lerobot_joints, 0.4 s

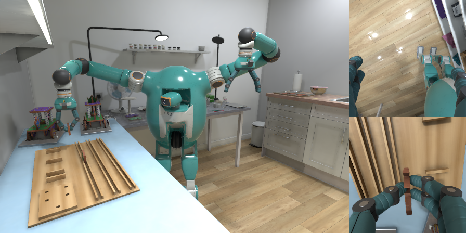R joints 62 107 -58 103 105 -80 76, 369 -504 123, 1 0 -100, 47 -88 0, 2, tips 0 -10 146, 12 9 147, -12 9 147. L joints 139 99 -99 121 -57 100 -41, 316 313 299, 0 0 -100, 0 -100 0, 126, tips 0 75 145, 12 -74 147, -12 -74 147. Torso joints 477. Base. Camera 1286 15 414, -97 -2 -25, -2 100 0
{"right_j1.pos": 62.0, "right_j2.pos": 107.4, "right_j3.pos": -58.3, "right_j4.pos": 103.4, "right_j5.pos": 105.2, "right_j6.pos": -79.7, "right_j7.pos": 75.5, "right_grip.pos": 1, "right_thumb_x.pos": 0.0, "right_thumb_y.pos": -9.5, "right_thumb_z.pos": 145.6, "right_index_x.pos": 11.5, "right_index_y.pos": 9.4, "right_index_z.pos": 146.6, "right_middle_x.pos": -11.5, "right_middle_y.pos": 9.4, "right_middle_z.pos": 147.0, "left_j1.pos": 138.5, "left_j2.pos": 98.9, "left_j3.pos": -98.9, "left_j4.pos": 120.9, "left_j5.pos": -56.9, "left_j6.pos": 99.7, "left_j7.pos": -40.8, "left_grip.pos": 100, "left_thumb_x.pos": 0.0, "left_thumb_y.pos": 75.1, "left_thumb_z.pos": 145.4, "left_index_x.pos": 11.5, "left_index_y.pos": -74.0, "left_index_z.pos": 146.6, "left_middle_x.pos": -11.5, "left_middle_y.pos": -74.0, "left_middle_z.pos": 146.5, "t1.pos": 476.7, "forward.pos": 0.0, "left.pos": 0.0, "turn_left.pos": 0.0}

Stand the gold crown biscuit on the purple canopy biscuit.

{"right_j1.pos": 59.3, "right_j2.pos": 120.2, "right_j3.pos": -60.9, "right_j4.pos": 99.5, "right_j5.pos": 113.3, "right_j6.pos": -78.9, "right_j7.pos": 62.7, "right_grip.pos": 0, "right_thumb_x.pos": 0.0, "right_thumb_y.pos": -1.4, "right_thumb_z.pos": 141.9, "right_index_x.pos": 11.5, "right_index_y.pos": 4.1, "right_index_z.pos": 143.8, "right_middle_x.pos": -11.5, "right_middle_y.pos": 1.6, "right_middle_z.pos": 143.4, "left_j1.pos": 138.5, "left_j2.pos": 98.9, "left_j3.pos": -98.9, "left_j4.pos": 120.9, "left_j5.pos": -57.0, "left_j6.pos": 99.7, "left_j7.pos": -40.8, "left_grip.pos": 100, "left_thumb_x.pos": 0.0, "left_thumb_y.pos": 75.1, "left_thumb_z.pos": 145.4, "left_index_x.pos": 11.5, "left_index_y.pos": -74.0, "left_index_z.pos": 146.6, "left_middle_x.pos": -11.5, "left_middle_y.pos": -74.0, "left_middle_z.pos": 146.6, "t1.pos": 476.7, "forward.pos": 0.0, "left.pos": 0.0, "turn_left.pos": 0.0}
